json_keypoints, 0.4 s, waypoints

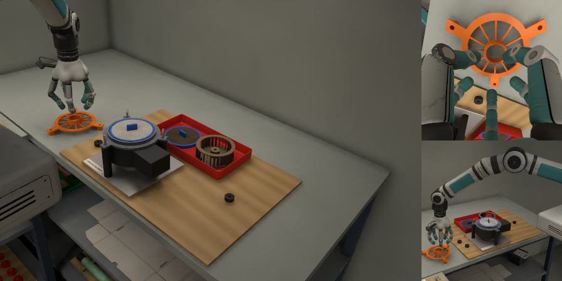R 583 450 86, 0 -1 -100, 87 -49 0, 58, tips 0 -37 147, 35 -11 147, 22 30 147, -22 30 147, -36 -11 146. Base. Camera -59 -485 652, 71 46 -53, 58 -81 7
{"arm": {"points": [583.1, 450.5, 205.8, 548.9, 468.9, 85.7, 616.9, 430.2, 85.9], "thumb": [0.0, -37.1, 146.7], "index": [35.2, -11.2, 146.9], "middle": [22.0, 29.7, 146.6], "ring": [-21.9, 30.2, 146.8], "little": [-35.5, -11.5, 146.4]}, "base": [0.0, 0.0, 0.000]}

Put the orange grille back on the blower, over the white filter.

{"arm": {"points": [584.9, 462.8, 193.1, 551.1, 481.9, 73.0, 619.2, 443.2, 73.2], "thumb": [0.0, -37.6, 146.9], "index": [35.3, -11.1, 146.8], "middle": [22.5, 30.6, 146.8], "ring": [-22.2, 30.8, 146.7], "little": [-35.7, -11.4, 146.3]}}
